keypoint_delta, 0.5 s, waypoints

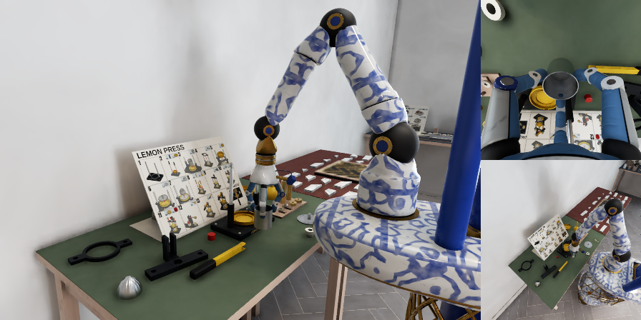R 79 389 924, 0 100 1, -92 0 -38, 50, tips 0 -33 146, 28 16 146, -29 16 146. Base. Camera 493, 1 24 97, 100 -2 0

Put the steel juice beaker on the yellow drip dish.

R447495600488501494515501507t500512496i484491494m517492494
